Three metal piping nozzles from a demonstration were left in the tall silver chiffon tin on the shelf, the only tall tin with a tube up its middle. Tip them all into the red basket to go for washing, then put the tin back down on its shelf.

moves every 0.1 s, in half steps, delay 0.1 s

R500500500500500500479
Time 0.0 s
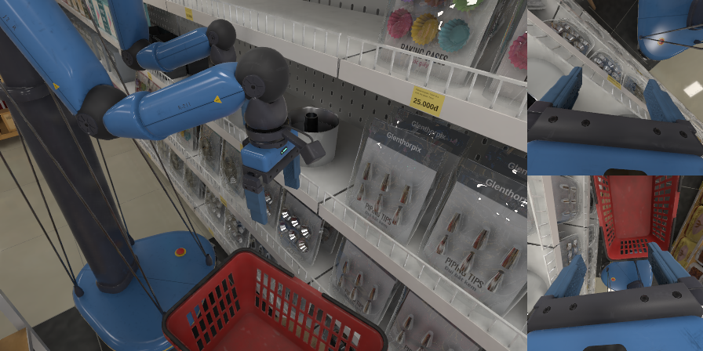C537 R501599364508600501442506419094e425565389 L471614472503600493409505541094e401576511

R499500515504508499500 L498500499
R495500539513522498500 L496500501499502497500
R494500566521536494500 L491502501498502495500
R496500587526546492500 L489502501498502495500
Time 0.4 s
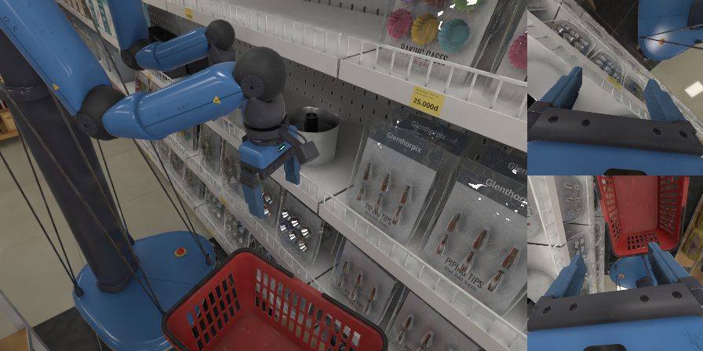C537 R501599373511599509430514430083e422567391 L470614471504600492410507542094e399575512

R495500600530550491500 L489502502498502495500
R500500606532552492500 L490502503498502493500
R501498608532554492500 L490502505498502493500
R501498608532554492500 L492500506496500494500
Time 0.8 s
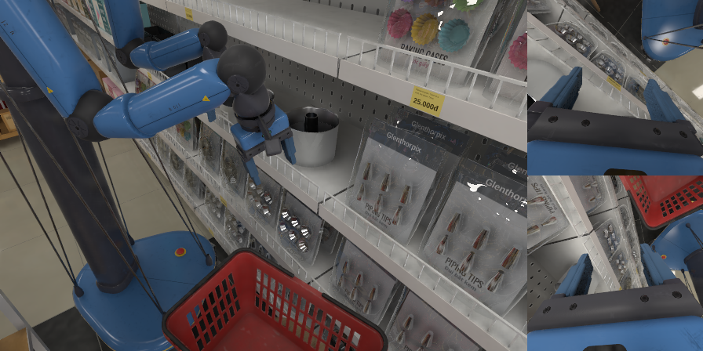C537 R500599396524594524411531468073e412571398 L468614472509599490411512543094e394575515

R501496608534554493500 L492500506496500494500
R500494606536554493500 L491500508498500493500
R499492603535556495500 L493498508498500493500
R497492601537556496500 L495496509498500493500
